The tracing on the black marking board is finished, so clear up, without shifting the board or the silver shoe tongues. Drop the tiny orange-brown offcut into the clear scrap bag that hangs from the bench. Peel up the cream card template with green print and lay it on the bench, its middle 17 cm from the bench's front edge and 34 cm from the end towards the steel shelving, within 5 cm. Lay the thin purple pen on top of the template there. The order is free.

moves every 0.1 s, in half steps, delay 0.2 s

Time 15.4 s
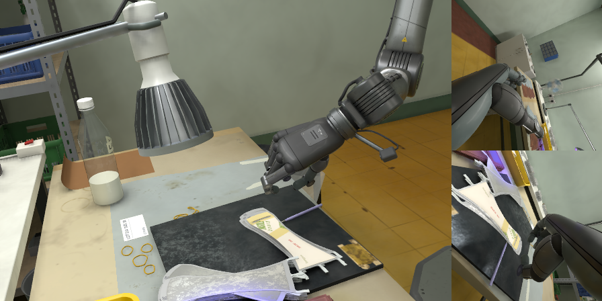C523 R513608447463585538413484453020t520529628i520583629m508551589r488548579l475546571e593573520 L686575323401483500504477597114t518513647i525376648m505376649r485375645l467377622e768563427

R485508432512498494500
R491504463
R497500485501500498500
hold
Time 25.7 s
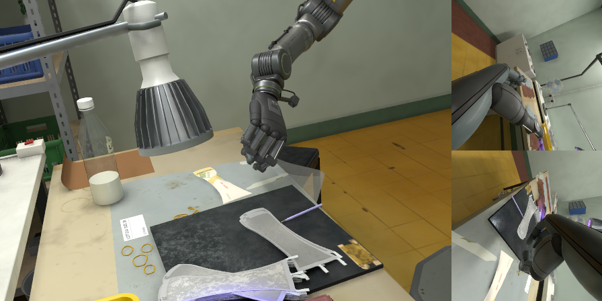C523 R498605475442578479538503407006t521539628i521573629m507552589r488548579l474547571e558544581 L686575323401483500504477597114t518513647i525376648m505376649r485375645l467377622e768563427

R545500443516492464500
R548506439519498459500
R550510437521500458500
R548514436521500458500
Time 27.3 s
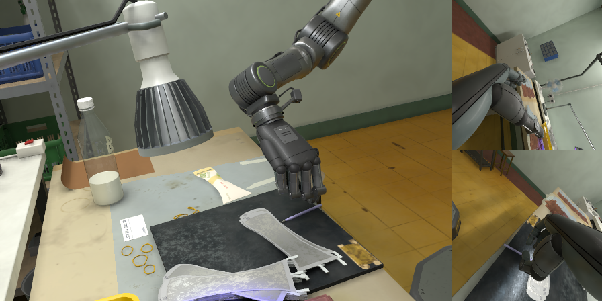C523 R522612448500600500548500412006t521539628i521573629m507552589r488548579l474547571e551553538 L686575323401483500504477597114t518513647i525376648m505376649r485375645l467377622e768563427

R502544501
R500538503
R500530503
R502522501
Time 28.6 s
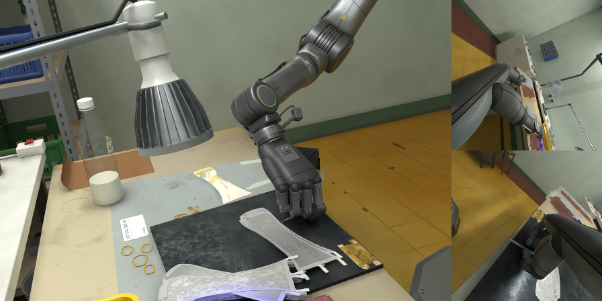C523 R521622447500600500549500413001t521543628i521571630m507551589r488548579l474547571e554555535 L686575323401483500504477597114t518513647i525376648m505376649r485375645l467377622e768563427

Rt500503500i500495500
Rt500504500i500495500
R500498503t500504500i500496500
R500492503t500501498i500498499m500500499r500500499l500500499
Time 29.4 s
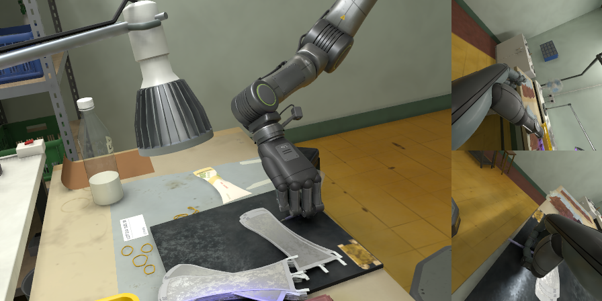C523 R521621448500600500549500413000t521547628i522564630m508551587r489548578l474547570e554555535 L686575323401483500504477597114t518513647i525376648m505376649r485375645l467377622e768563427

R502468501i501493497m500500496r500500497l500501497
R502478501t501508496i502493496m500500496r500500497l500500497
Ri502492496m500500496r500500497l500501497
Rm500500496r500501497l500501497
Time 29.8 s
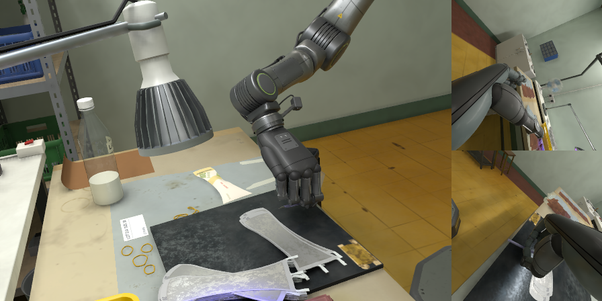C523 R521615448500600500549500413000t521547628i522564630m508552581r489548573l475548566e552554537 L686575323401483500504477597114t518513647i525376648m505376649r485375645l467377622e768563427

Rm500500497r499501497
Rm500501497r499501497l500501498
R500498503499500502500
R495494506495506503500
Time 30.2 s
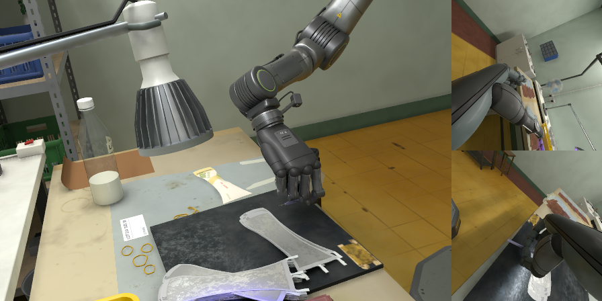C523 R521614448500600500549500413000t521547628i523564630m508552577r489549569l474549563e552554537 L686575323401483500504477597114t518513647i525376648m505376649r485375645l467377622e768563427

R490492515491514508500m500501499r500502499l500500499
R482488526486524512500
R478486534480530515500
R473484537476534517500
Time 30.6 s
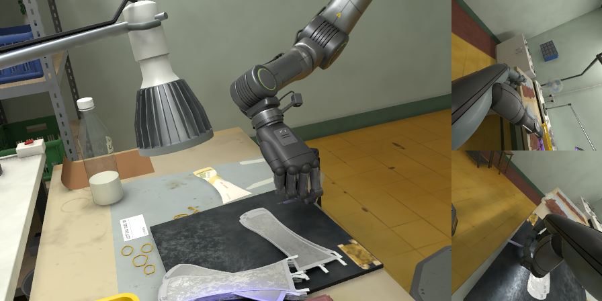C523 R520614448498600498546499411000t521547628i523564630m508553575r488549567l474550561e552553540 L686575323401483500504477597114t518513647i525376648m505376649r485375645l467377622e768563427

R473484537476536517500
R473486537476536517500
R473488537477536520500
R474490536477536520500
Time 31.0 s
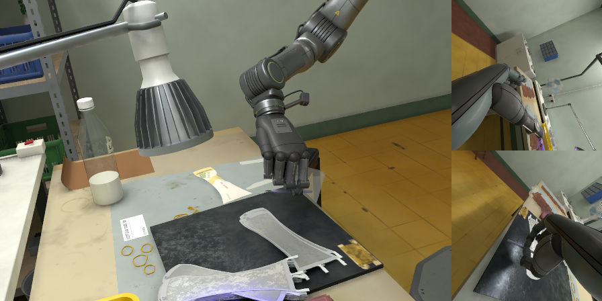C523 R515611454485598486526490404000t521547628i523563630m508553574r488551567l474550561e556552559 L686575323401483500504477597114t518513647i525376648m505376649r485375645l467377622e768563427

R474490536477538520500
R474492536475538519500
R474494536475536519500
R476498534477536520500
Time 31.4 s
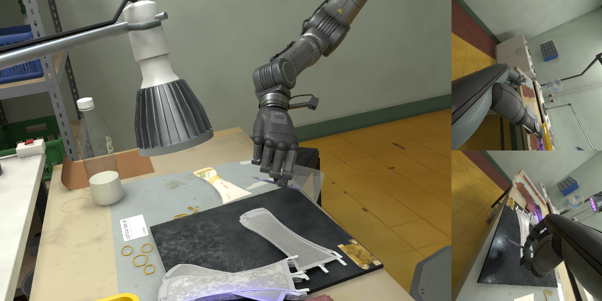C523 R509609460471593478506479402000t521547628i523563630m508553574r488551567l474550561e562552571 L686575323401483500504477597114t518513647i525376648m505376649r485375645l467377622e768563427

R476498534478534518500
R475500531483534512500
R474498530488536503500
R469498529495538491500
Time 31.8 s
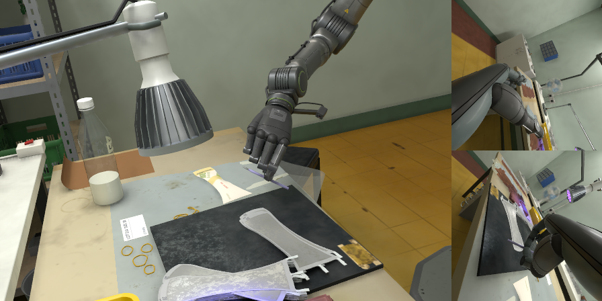C523 R504609465458587474490467406000t521547628i523563630m508553574r488551567l474550561e568553576 L686575323401483500504477597114t518513647i525376648m505376649r485375645l467377622e768563427

R466498530499538482500
R462500532503538477500
R462502532504538472500
R464504530504538472500
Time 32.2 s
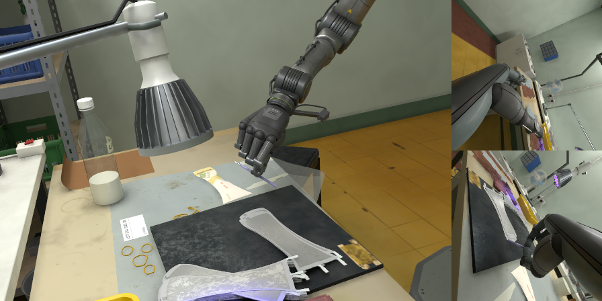C523 R498609472457588480466464413000t521547628i523563630m508553574r488551567l474550561e569553578 L686575323401483500504477597114t518513647i525376648m505376649r485375645l467377622e768563427

R464504530504538472500
R465506531504538472500
R464506533505536471500
R464508533505536471500
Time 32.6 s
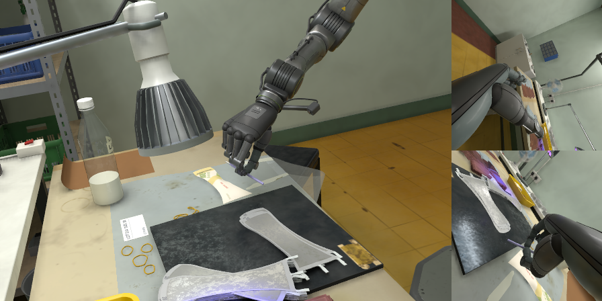C523 R493610477468594489444472422000t521547628i523563630m508553574r488551567l474550561e565551577 L685575323401483500504477597114t518513647i525376648m505376649r485375645l467377622e768563427

R462510532504536472500
R465512531504536472500
R466510530503534474500
R473508525503528477500
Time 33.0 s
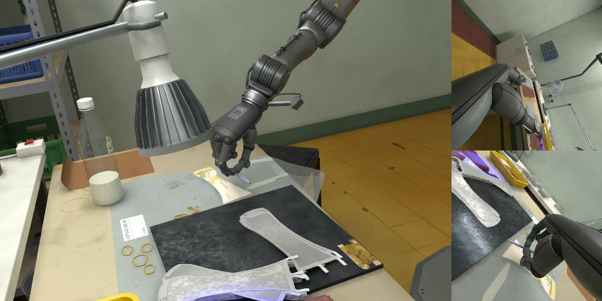C523 R487612483484599496424486436000t521547628i523563630m508553574r488551567l474550561e558547574 L685575323401483500504477597114t518513647i525376648m505376649r485375645l467377622e768563427

R480504520502520484500
R489502511502512491500
hold
hold
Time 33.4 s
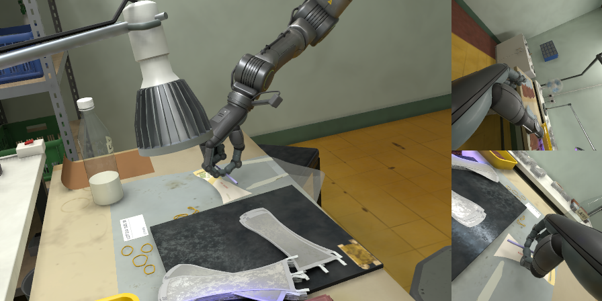C523 R482614487498600499413498451000t521547628i523563630m508553574r488551567l474550561e553545571 L685575323401483500504477597114t518513647i525376648m505376649r485375645l467377622e768563427

hold
R504512501
R506524502500502500500
R506532502 L502498501
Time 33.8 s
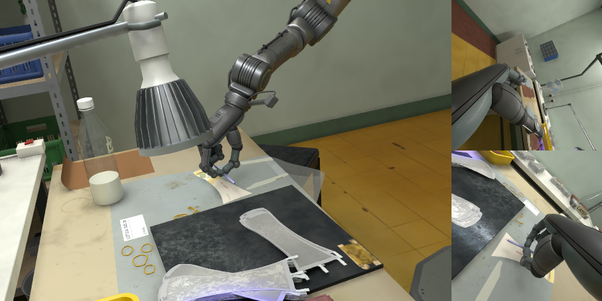C523 R482614488500600500412500453000t521547628i523563630m508553574r488551567l474550561e552544571 L686575323401483500504477597114t518513647i525376648m505376649r485375645l467377622e768563427

R503528502
R503524500
R502518501502500501500
hold
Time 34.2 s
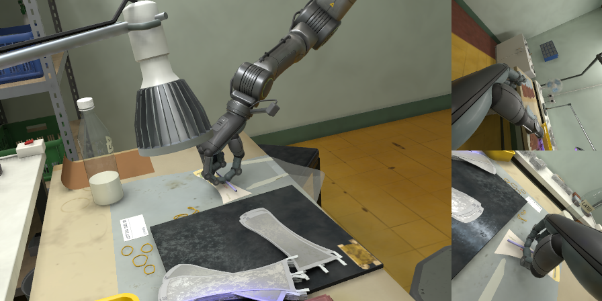C523 R482620488500600500411500453000t521547628i523563630m508553574r488551567l474550561e554547569 L685575323401483500504477597114t518513647i525376648m505376649r485375645l467377622e768563427

R503504502t501506497i500494496
Rt500502499i500498499
Rt500499500i501500500
R502498501i500501500
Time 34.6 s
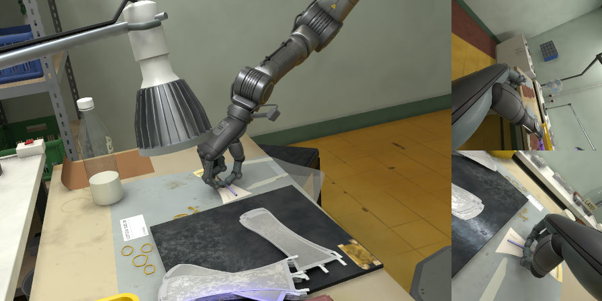C523 R482622488500600500411500453000t521547628i523564630m508553574r488551567l474550561e555548568 L685575323401483500504477597114t518513647i525376648m505376649r485375645l467377622e768563427

Rt500499500i500501500
Rt500498500i500502500
Rt500496500i500505500m500499505r500498503l500499502
Rt500493500i499507500m500498508r500499505l501498506
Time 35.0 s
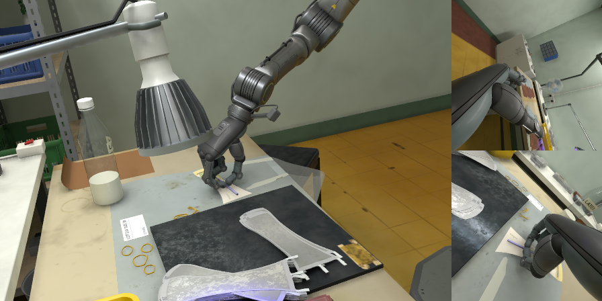C523 R482622488500600500411500453000t521546628i523565630m508553574r488551567l474550561e555548568 L685575323401483500504477597114t518513647i525376648m505376649r485375645l467377622e768563427

Ri498507500m500498509r500499504l501498504
Rm500500507r500499507l501497504
Rm500500505r500499506l501498504
Rm500501504r500499505
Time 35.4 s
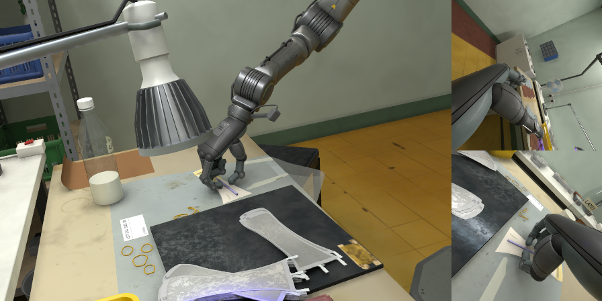C523 R482622488500600500411500453005t521539628i522572630m508551583r488549572l474547565e555548568 L685575323401483500504477597114t518513647i525376648m505376649r485375645l467377622e768563427

hold
Rr500500502l500501501
Rr500500501l500501501
Rl500501501
Rl500500501
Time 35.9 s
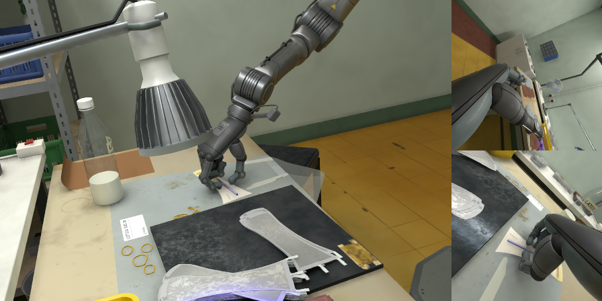C523 R482622488500600500411500453007t521538628i521573630m508552588r488548578l475546570e555548568 L685575323401483500504477597114t518513647i525376648m505376649r485375645l467377622e768563427

hold
R502494501
R503474502
R506452502t500498500i500501500
R516436505498500506500t499495500i499505500
R527432508494500513500t499492500i499508499
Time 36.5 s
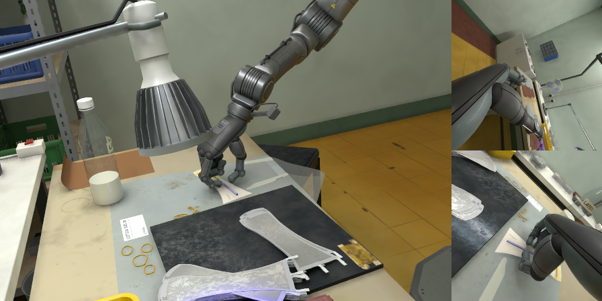C523 R482620488500600500411500454007t521538628i521573630m508552588r488548579l474546571e555548568 L685575323401483500504477597114t518513647i525376648m505376649r485375645l467377622e768563427

R544438515491500524500t499490500i499510499
R558444517488500534500t499490500i499510499
R568448520486500540500t498489506i498511506
R572450521485500542500t497489511i498509510
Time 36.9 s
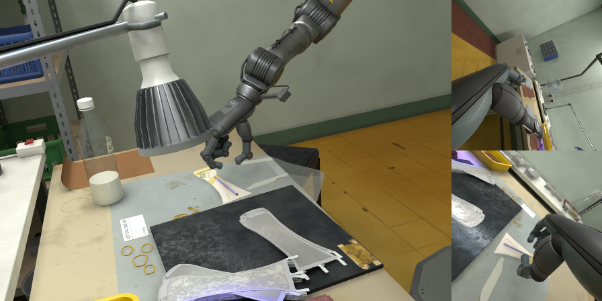C523 R488608490487599496412487454024t520527628i520585629m508552588r488548579l474546571e558544580 L685575323401483500504477597114t518513647i525376648m505376649r485375645l467377622e768563427

R574452523485500542500t497489515i498511516
R574454523485500542500t500493512i500503511
R570456522485500542500i500503506
R565458521486500537500t501500502i500501502
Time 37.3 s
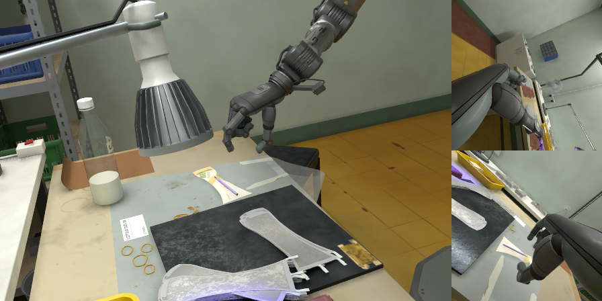C523 R498600493466593489418465456043t517514642i518598644m508552588r488548579l474546571e570547588 L686575323401483500504477597114t518513647i525376648m505376649r485375645l467377622e768563427

R553466516488500531500
R540476511493500522500
R522488507496500515500t500498500
hold
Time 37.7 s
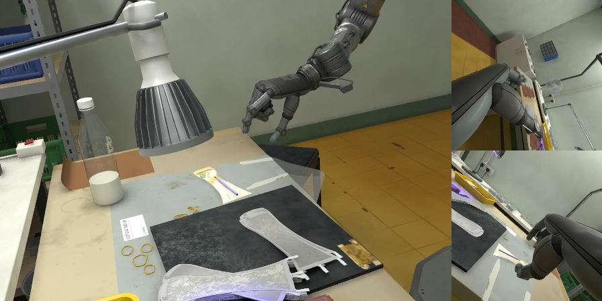C523 R507593496447583482427445459044t518514646i518599648m508552588r488548579l474546571e588552594 L686575323401483500504477597114t518513647i525376648m505376649r485375645l467377622e768563427

hold
hold
hold
hold
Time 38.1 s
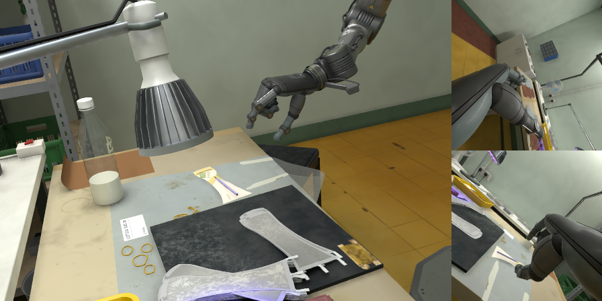C523 R509592496443580482430441460046t518512646i518599648m508552588r488548579l474546571e593553595 L686575323401483500504477597114t518513647i525376648m505376649r485375645l467377622e768563427

hold
hold
hold
hold
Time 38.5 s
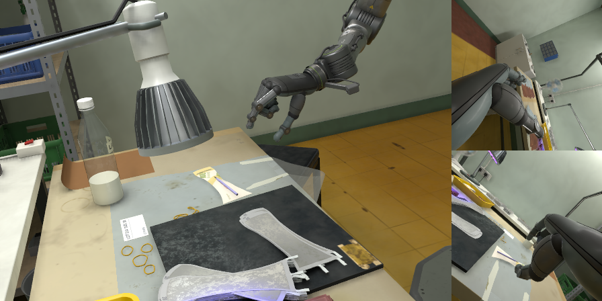C523 R509592496443580482430441460046t518512646i518599648m508552588r488548579l474546571e593553595 L686575323401483500504477597114t518513647i525376648m505376649r485375645l467377622e768563427

hold
hold
hold
hold
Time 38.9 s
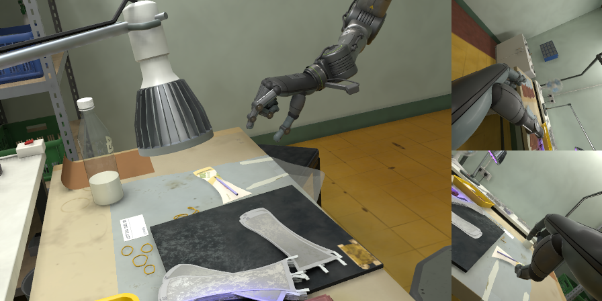C523 R509592496443580482430441460046t518512646i518599648m508552588r488548579l474546571e593553595 L686575323401483500504477597114t518513647i525376648m505376649r485375645l467377622e768563427

done
